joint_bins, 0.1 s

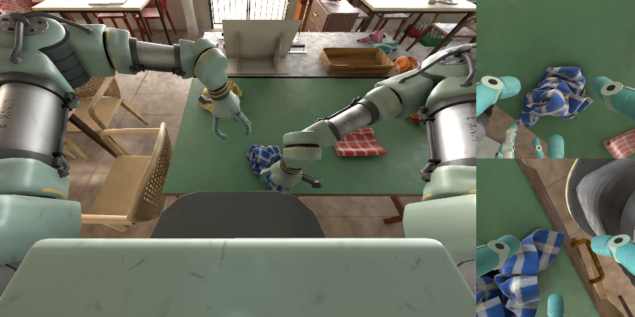R joints 98 32 -124 140 -132 77 145, 308 -141 858, 0 1 -100, -55 83 1, 77, tips 0 -47 147, 40 23 147, -40 24 147. L joints 101 22 -107 100 -98 72 54, 486 11 960, 0 -26 -97, 100 -1 0, 76, tips 0 46 147, 40 -23 147, -40 -23 147. Torso joints 369. Base. Head 0 58. Camera 96 0 1389, 53 0 -85, 0 -100 0

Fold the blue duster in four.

122 129 128 126 122 130 126 139 128 128 128 128 128 128 128 128 128 128 128 128 128 128 128 128 136 128 128 128 128 128 128 128 128 128 129 128 128 128 128 128
